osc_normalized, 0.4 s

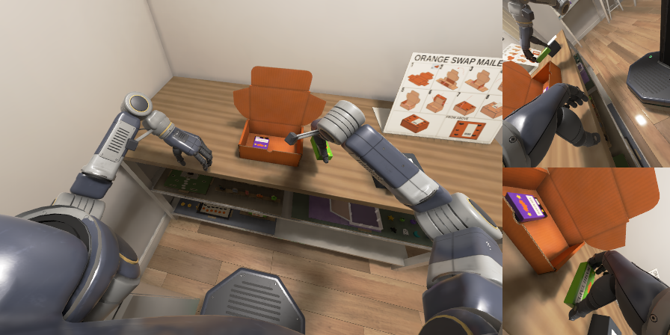R 561 -127 108, 12 -32 -94, 97 25 4, 91, tips 15 -11 123, 21 94 125, 4 95 126, -13 93 122, -27 90 109. L 443 287 46, 0 -3 -100, 1 100 -3, 70, tips 15 -4 124, 21 -89 125, 3 -90 126, -13 -90 122, -27 -90 109. Base. Head 12 53. Camera 106 16 540, 59 12 -80, 20 -98 0

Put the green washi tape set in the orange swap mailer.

[0.203, 0.448, 0.036, 0.001, 0.000, -0.250, -0.59, 0.000, 0.000, 0.000, 0.000, 0.000, 0.000, 0.000, 0.000, 0.000, 0.000, 0.000, 0.000, 0.000, 0.000, 0.000, 0.002, 0.002, -0.002, 0.000, 0.000, 0.000, -0.47, 0.000, 0.000, 0.000, 0.000, 0.000, 0.000, 0.000, 0.000, 0.000, 0.000, 0.000, 0.000, 0.000, 0.000, 0.000, 0.000, 0.000, 0.000, 0.000, 0.000]
